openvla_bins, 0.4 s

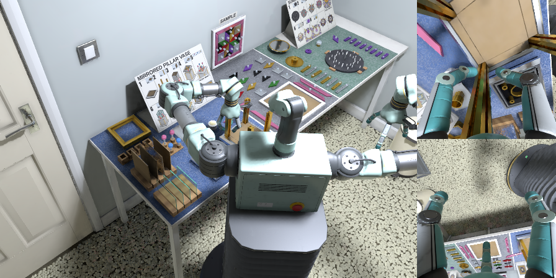R 695 -21 1498, -1 69 73, -100 -4 3, 142, tips 0 -82 147, 71 41 147, -71 41 147. L 98 -57 1779, -1 68 73, 72 51 -47, 40, tips 0 28 147, 24 -14 147, -25 -14 147. Base. Camera 1329, 1 -68 -73

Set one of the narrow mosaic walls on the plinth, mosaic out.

128 128 128 128 128 128 255 128 128 128 128 128 128 128 128 128 129 86 83 128 128 128 71 128 128 128 128 128 128 128 128 128 128 128 128
